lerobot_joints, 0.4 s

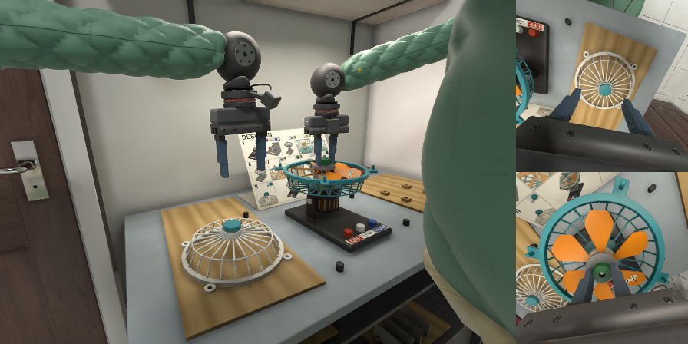R joints 95 41 -110 117 -95 74 81, 665 -115 988, 0 0 -100, -9 -100 0, 30. L joints 82 51 -94 134 79 -86 98, 544 149 1018, 0 0 -100, -25 97 0, 74. Torso joints 772. Base. Camera 66 250 1139, 93 -26 -26, -28 -96 -3
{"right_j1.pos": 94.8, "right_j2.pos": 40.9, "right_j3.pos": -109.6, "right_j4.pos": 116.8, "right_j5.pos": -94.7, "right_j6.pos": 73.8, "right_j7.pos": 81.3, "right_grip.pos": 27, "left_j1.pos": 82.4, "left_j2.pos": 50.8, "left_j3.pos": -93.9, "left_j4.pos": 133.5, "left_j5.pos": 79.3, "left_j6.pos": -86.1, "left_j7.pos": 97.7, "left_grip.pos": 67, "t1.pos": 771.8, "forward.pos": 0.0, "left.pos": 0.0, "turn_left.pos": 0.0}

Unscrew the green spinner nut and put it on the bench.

{"right_j1.pos": 96.3, "right_j2.pos": 40.7, "right_j3.pos": -110.7, "right_j4.pos": 116.9, "right_j5.pos": -93.3, "right_j6.pos": 73.1, "right_j7.pos": 28.4, "right_grip.pos": 15, "left_j1.pos": 82.8, "left_j2.pos": 50.9, "left_j3.pos": -93.6, "left_j4.pos": 133.7, "left_j5.pos": 79.8, "left_j6.pos": -86.3, "left_j7.pos": 97.8, "left_grip.pos": 67, "t1.pos": 767.4, "forward.pos": 0.0, "left.pos": 0.0, "turn_left.pos": 0.0}
